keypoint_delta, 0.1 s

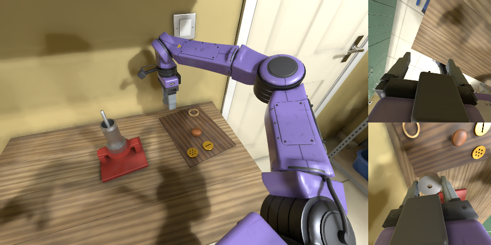R -60 401 537, 0 100 0, 40 0 -92, 57. L -542 326 15, 0 100 0, 82 0 57, 94. Base. Head -35 44. Camera 542, 0 70 72, 100 0 0

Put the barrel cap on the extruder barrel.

R453450451481500474519500526 L500500500 B500500500
